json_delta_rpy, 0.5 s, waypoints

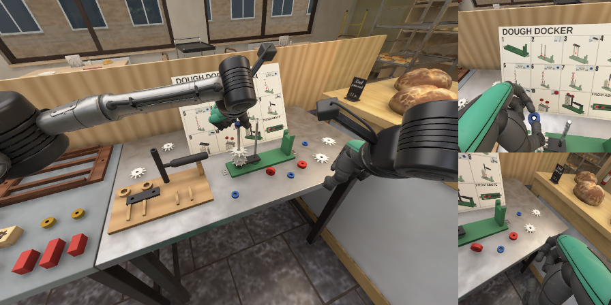R 498 -152 127, 12 23 -97, 87 -50 -1, 18, tips 17 24 107, 17 70 108, 7 44 74, -10 40 66, -22 39 60. L 628 68 176, 42 -31 -85, -59 -81 0, 7, tips 18 -31 106, 18 -62 108, 6 -45 62, -10 -43 56, -22 -42 50. Base. Head 10 24. Camera 213 16 419, 75 16 -64, 17 -98 -5

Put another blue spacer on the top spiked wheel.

{"right": {"position": {"x": 0.0, "y": 0.1, "z": 0.0}, "rotation": {"roll": -0.1, "pitch": 0.0, "yaw": 0.0}, "grip": 0.18, "thumb": {"thumb_x": 0.0, "thumb_y": 0.1, "thumb_z": 0.0}, "index": {"index_x": 0.0, "index_y": -0.5, "index_z": -0.1}, "middle": {"middle_x": 0.0, "middle_y": 0.0, "middle_z": 0.1}, "ring": {"ring_x": 0.0, "ring_y": 0.1, "ring_z": 0.0}, "little": {"little_x": 0.4, "little_y": 0.4, "little_z": -0.3}}, "left": {"position": {"x": 0.4, "y": 0.1, "z": -74.6}, "grip": 0.00, "thumb": {"thumb_x": 0.1, "thumb_y": -6.0, "thumb_z": -2.3}, "index": {"index_x": 1.0, "index_y": 5.2, "index_z": -2.7}, "middle": {"middle_x": 0.0, "middle_y": 0.1, "middle_z": 0.5}, "ring": {"ring_x": -0.3, "ring_y": 0.6, "ring_z": 0.2}, "little": {"little_x": 0.4, "little_y": 0.0, "little_z": -0.1}}, "base": {"forward": 0.0, "left": 0.1, "turn_left": 0.0}, "head": {"pan": -0.1, "tilt": 0.0}}
